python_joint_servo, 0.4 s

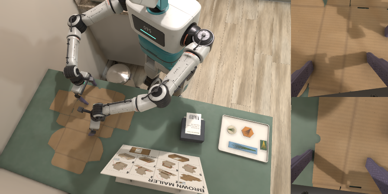R joints 77 35 -85 81 79 -85 -69, 532 -197 14, 2 1 -100, 90 43 2, 128. L joints 84 6 -104 51 97 -46 -5, 653 -36 19, 32 -37 -87, -76 -65 0, 128. Torso joints 391. Base. Camera 566 469 1023, -22 -34 -91, -67 74 -11
right.servo_j([1.342, 0.605, -1.487, 1.413, 1.387, -1.478, -1.211])
right.gripper.move(0.128)
left.servo_j([1.469, 0.100, -1.815, 0.898, 1.695, -0.806, -0.084])
left.gripper.move(0.128)
torso.move(0.391)
base.move(0.000, 0.000, 0.000)

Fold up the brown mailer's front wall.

right.servo_j([1.349, 0.575, -1.482, 1.362, 1.386, -1.474, -1.231])
left.servo_j([1.452, 0.086, -1.829, 0.892, 1.683, -0.803, -0.069])
torso.move(0.390)
